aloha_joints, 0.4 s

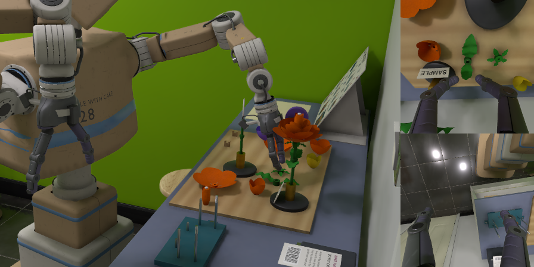R joints 164 40 -137 108 -84 47 48, 332 -364 235, 0 0 -100, 0 100 0, 126, tips 0 -74 146, 0 74 147. L joints 116 22 -114 83 -71 4 71, 539 237 81, 32 5 -94, -18 98 -1, 31, tips 0 24 146, 0 -24 147. Torso joints 387. Base. Camera 963 -981 651, -45 81 -36, 87 50 4
[2.026, 0.380, -1.982, 1.447, -1.236, 0.078, 1.246, 0.25, 0.000, 0.024, 0.146, 0.000, -0.024, 0.147, 2.857, 0.699, -2.398, 1.887, -1.466, 0.823, 0.844, 1.00, 0.000, -0.074, 0.146, 0.000, 0.074, 0.147, 0.387, 0.000, 0.000, 0.000]

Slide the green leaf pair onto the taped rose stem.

[1.992, 0.355, -1.983, 1.438, -1.259, 0.059, 1.327, 0.25, 0.000, 0.024, 0.146, 0.000, -0.024, 0.147, 2.857, 0.699, -2.398, 1.887, -1.466, 0.823, 0.844, 1.00, 0.000, -0.074, 0.146, 0.000, 0.074, 0.147, 0.387, 0.000, 0.000, 0.000]
